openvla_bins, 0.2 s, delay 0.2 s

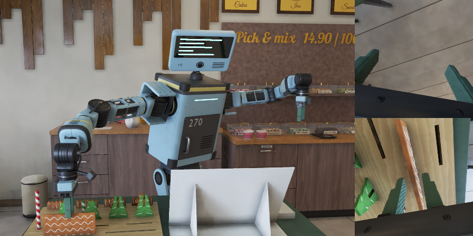R -372 325 1146, 0 99 12, 13 12 -98, 28. L 668 1 1795, -1 99 12, 48 -10 87, 110. Base. Camera 1367, 0 -99 -12

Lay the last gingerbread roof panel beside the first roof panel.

128 129 129 128 128 128 64 128 128 128 128 128 128 255 128 128 128
